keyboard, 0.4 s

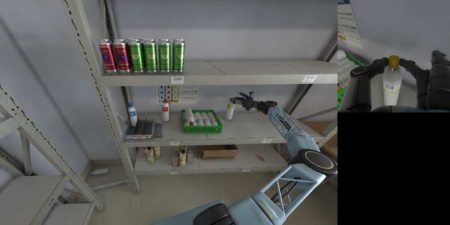R 607 501 962, -51 18 84, 86 0 52, 22, tips 0 -24 175, 30 105 172, 0 22 177, -30 103 173. Base. Head -15 34. Camera 1650, 0 56 83, 100 0 0

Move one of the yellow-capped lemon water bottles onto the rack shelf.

> f5 x14 thumb 0 -25 11 middle 0 38 22 ring 0 -4 3
